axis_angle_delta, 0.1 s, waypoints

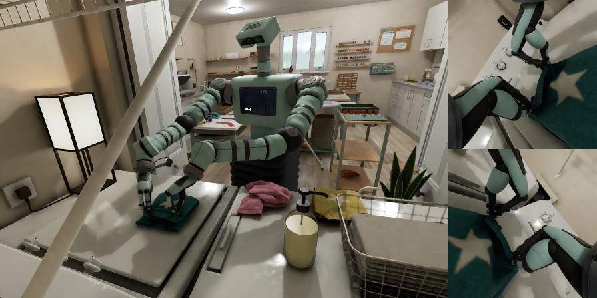R 688 -84 64, 18 7 -98, 73 65 19, 0, tips 13 28 105, 18 39 104, 4 37 105. L 653 11 65, 19 2 -98, -95 26 -18, 0, tips 12 -32 105, 18 -42 105, 4 -34 102. Base. Camera 1013 470 470, -76 -55 -35, -57 82 -6

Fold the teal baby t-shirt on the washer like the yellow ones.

right position: 0.2 0.1 -0.4; rotation: -0.34 -0.89 -0.31 0.2; thumb: 0.2 2.5 -1.0; index: -0.3 -1.5 -0.8; middle: 0.0 -0.6 -0.4
left position: 0.2 0.1 -0.3; rotation: 0.05 -1.00 -0.03 0.1; gripper: 0.0; thumb: 0.4 -2.5 -1.2; index: -0.3 1.8 -0.9; middle: 0.1 0.2 -0.1
base: 0.0 0.0 0.0
